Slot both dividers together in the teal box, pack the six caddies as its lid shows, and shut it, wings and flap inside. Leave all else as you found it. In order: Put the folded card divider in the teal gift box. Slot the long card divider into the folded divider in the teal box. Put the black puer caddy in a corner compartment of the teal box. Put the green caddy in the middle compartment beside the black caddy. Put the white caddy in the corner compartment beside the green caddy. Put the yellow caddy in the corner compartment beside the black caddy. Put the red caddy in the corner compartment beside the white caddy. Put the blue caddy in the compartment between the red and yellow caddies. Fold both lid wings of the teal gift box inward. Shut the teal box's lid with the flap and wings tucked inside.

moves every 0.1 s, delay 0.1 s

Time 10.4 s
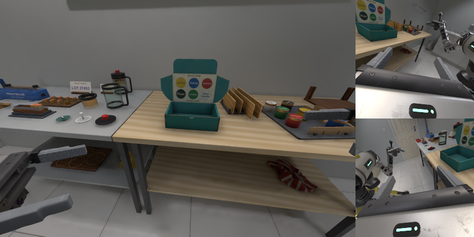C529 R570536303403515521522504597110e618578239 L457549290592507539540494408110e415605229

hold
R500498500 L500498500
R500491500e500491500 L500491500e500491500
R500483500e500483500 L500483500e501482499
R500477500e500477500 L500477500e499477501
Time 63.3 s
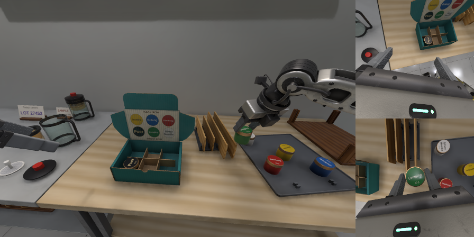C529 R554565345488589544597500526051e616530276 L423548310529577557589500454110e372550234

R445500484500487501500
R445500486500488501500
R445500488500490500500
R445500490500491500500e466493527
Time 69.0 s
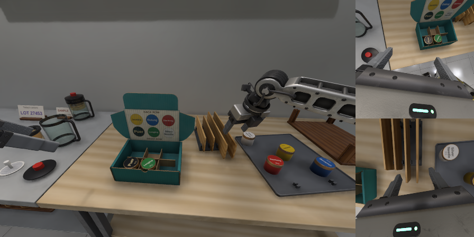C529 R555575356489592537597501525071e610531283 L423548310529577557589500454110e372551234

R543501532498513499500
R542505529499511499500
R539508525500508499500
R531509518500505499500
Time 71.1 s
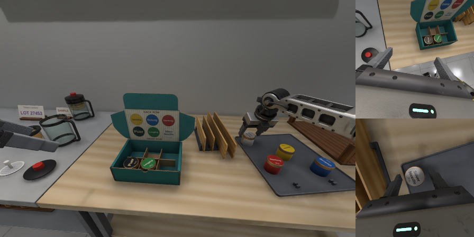C529 R583593375499593536600500502071e607539287 L423548310529577557589500454110e372551234

hold
hold
R500500500500500500485
hold
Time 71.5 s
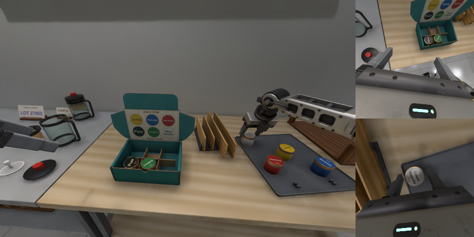C529 R583593375500593536600500502063e607539287 L423548310529577557589500454110e372551234

hold
hold
R500489500e501493500
R500477500e500488500
R500462500e499484501
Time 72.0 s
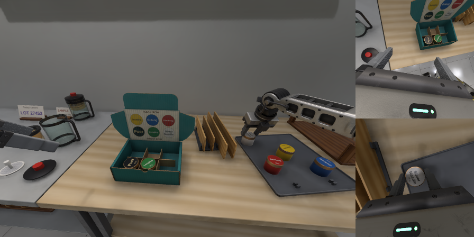C529 R583591375499593536600500502051e607538287 L423548310529577557589500454110e372551234

R498454498500499500500e499481500
R489452492500496500500
R479458485500493500500
R467474476500489500500
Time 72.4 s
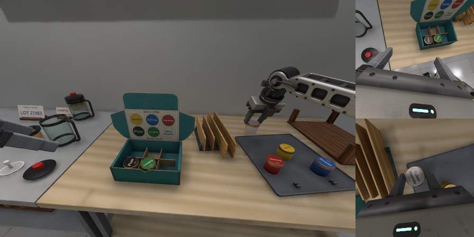C529 R581573374499593536600500504051e607530287 L423548310529577557589500454110e372550234

R458490470500486500500
R454498467500485500500
R454499466499484500500
R453500465499484500500
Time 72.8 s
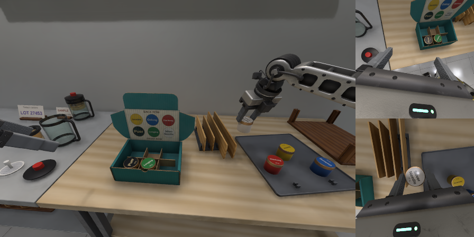C529 R564566362492593535597499523051e609528284 L423548310529577557589500454110e372550234

R453500466500484500500
R453501467500485500500
R453501468499485501500
R451500470499486501500e486494512
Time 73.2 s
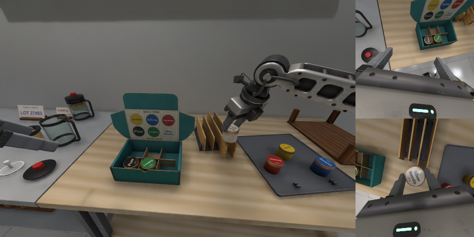C529 R544566347485593533589499545051e608528285 L423548310529577557589500454110e372550234

R449500474500487500500
R447500480500489500500
R446500484499491500500
R445500489500493500500
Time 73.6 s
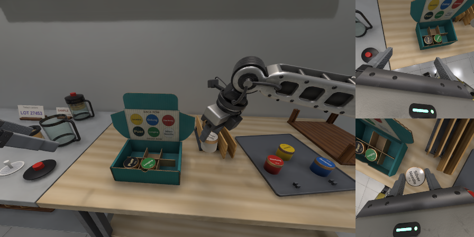C529 R522566336479593529579499561051e600526292 L423548310529577557589500454110e372550234

R445500492500495501500
R447504494500495501500
R452509496500496500500e460498515
R467512497500498500500
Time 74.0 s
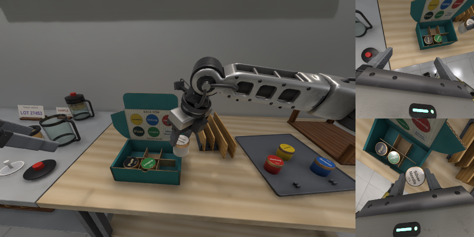C529 R499567332476593526573500568051e582524301 L423548310529577557589500454110e372550234

R483512498
R494509499
R498505500
R499502500
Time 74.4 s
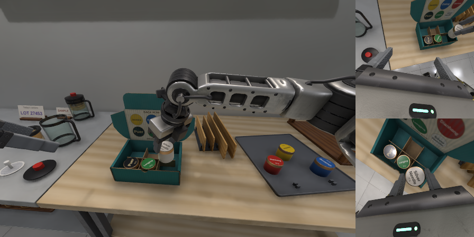C529 R489572331476594526572500569051e574526304 L423548310529577557589500454110e372551234

R500502500
R500501500
R500500500500499500500
hold
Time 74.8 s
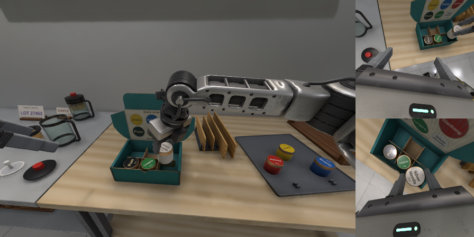C529 R489573331476593526572500569051e573526304 L423548310529577557589500454110e372551234

hold
hold
R500510502
R500520503500499500500
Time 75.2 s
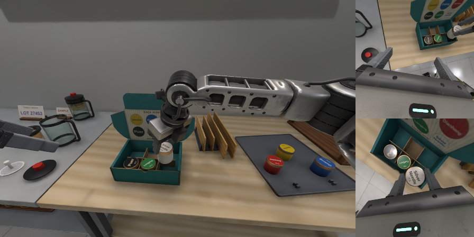C529 R489573331475593526572500570051e574526304 L423548310529577557589500454110e372551234

R500524502
R500523501
R501521500
R500518500
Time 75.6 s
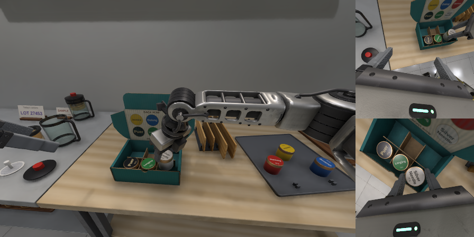C529 R489583332475593525571500570051e574531305 L423548310529577557589500454110e372551234

R500516500
R500516500
R500515500
R500513500
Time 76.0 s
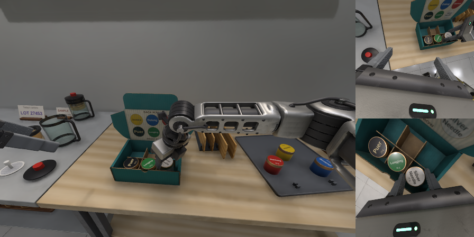C529 R489590332475593525571500570051e574535305 L423548310529577557589500454110e372551234

R500508500
R500503500500500500505
hold
hold
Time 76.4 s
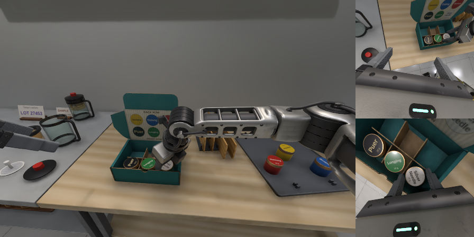C529 R489593332475593525571500570056e574537305 L423548310529577557589500454110e372551234

hold
R500490500
R501478500
R503464501
R508457501500500500505
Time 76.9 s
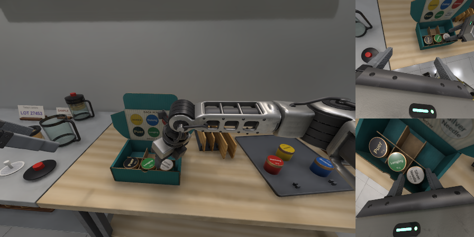C529 R489587332475593525571500570056e574535305 L423548310529577557589500454110e372551234

R525466502501502500500e523480491
R543482504501504500504
R553493506501505501500
R554498506502506501503
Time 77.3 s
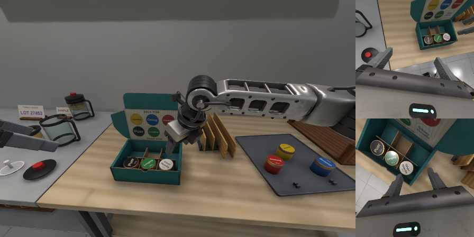C529 R502575333476593528574499568065e583527301 L423548310529577557589500454110e372550234

R555500506502507500500
R555500507502509500500
R555500508503511501500
R555500509504512501500
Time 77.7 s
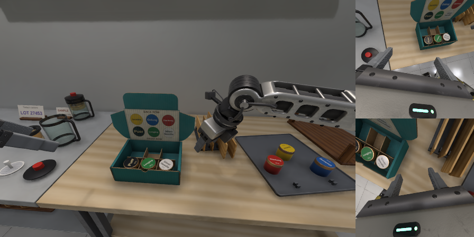C529 R523574336478592532580498560068e602530291 L423548310529577557589500454110e372550234

R555500510504514501500e530503468
R555500511505517501503e525502469
R554500511505518501500e523503469
R554500510505518501500
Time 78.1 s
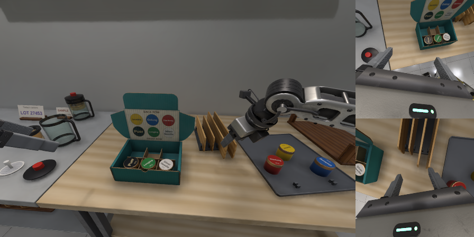C529 R550574340485589544592496538071e616531277 L423548310529577557589500454110e372550234

R554499511505518501500
R554499511506518501500
R554499511506518501500
R554499510505518502500
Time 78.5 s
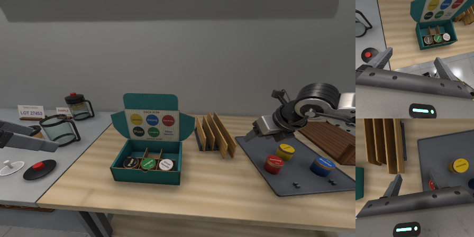C529 R570574344495585552599496516071e623534264 L423548310529577557589500454110e372551234

R554499510505518502500
R553500510505518501500
R552504509505515501500
R548508508504512501500
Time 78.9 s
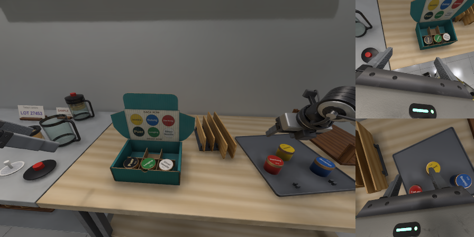C529 R596574349509580559599499486071e627536255 L423548310529577557589500454110e372551234

R537510506502507500500
R523509504
R511506501
R504502500
